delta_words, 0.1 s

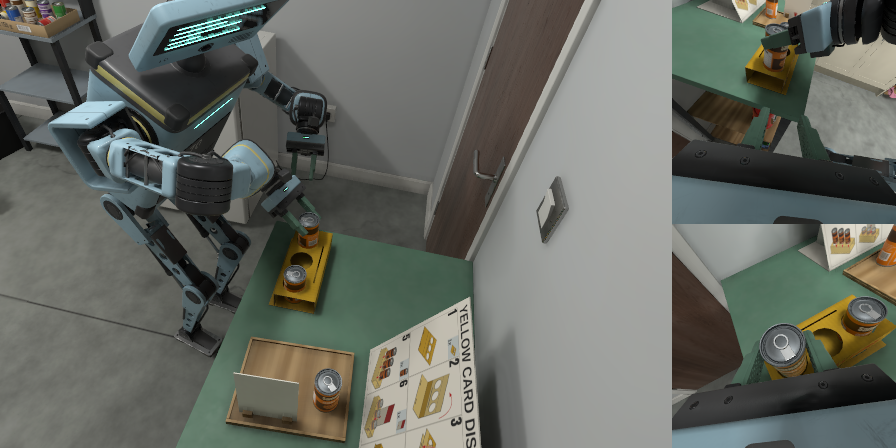R -5 785 767, 71 57 -42, -51 0 -86, 53. L -34 786 963, -5 53 -84, -100 -1 5, 40. Base. Camera 1723, 6 71 70, 100 -8 0

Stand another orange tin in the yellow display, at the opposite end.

R down 23 tipaway 0 close 10 L right 0 B500500500
